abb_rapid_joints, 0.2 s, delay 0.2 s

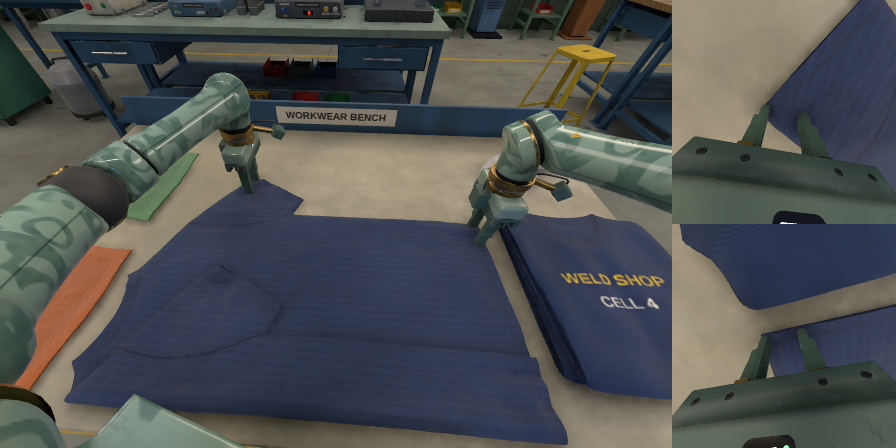R joints 104 17 -109 62 -105 89 -88, 625 -140 834, -1 1 -100, -97 -26 0, 39. L joints 74 41 -51 64 103 -121 -20, 610 393 834, 0 2 -100, -97 -25 -1, 40. Torso joints 239. Base. Head 19 49. Camera 182 25 1270, 63 21 -75, 32 -95 0
T_ROB_R: MoveAbsJ [103.7,17.5,-109.0,61.9,-105.3,88.5,-88.3], vmax, fine, tool0;
T_ROB_R: g_MoveTo 38.8;
T_ROB_L: MoveAbsJ [74.4,41.4,-50.8,64.2,103.2,-121.2,-20.3], vmax, fine, tool0;
T_ROB_L: g_MoveTo 39.8;
Set_torso [239.1];
Set_base [0.0,0.0,0.0];
Set_head [18.8,48.7];

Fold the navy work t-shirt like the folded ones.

T_ROB_R: MoveAbsJ [103.7,17.8,-109.1,62.7,-105.5,88.3,-87.7], vmax, fine, tool0;
T_ROB_R: g_MoveTo 28.2;
T_ROB_L: MoveAbsJ [74.2,41.5,-51.1,64.4,103.2,-121.4,-20.0], vmax, fine, tool0;
T_ROB_L: g_MoveTo 28.3;
Set_base [0.1,0.0,0.0];
